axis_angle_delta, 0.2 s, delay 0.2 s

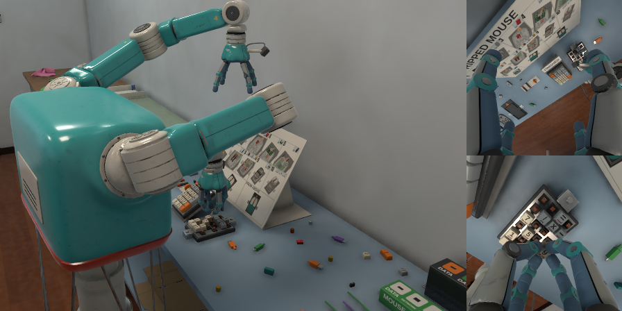R 355 12 79, 1 -1 -100, -9 -100 1, 11, tips 0 -12 123, 12 0 122, 0 12 124, -13 0 123. L 513 128 406, 0 0 -100, 0 -100 0, 126, tips 0 73 123, 73 0 123, 0 -73 123, -73 0 123. Base. Camera -262 -961 702, 54 76 -37, 82 -57 1

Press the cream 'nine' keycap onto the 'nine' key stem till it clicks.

right position: 0.2 0.0 -0.7; rotation: 0.72 0.67 0.15 0.1; gripper: 0.0; thumb: 0.0 0.7 -0.3; index: -0.8 0.0 -0.4; middle: 0.0 -1.1 -0.5; ring: 1.0 0.0 -0.5
left position: 0.0 0.0 0.0
base: 0.0 0.0 0.0
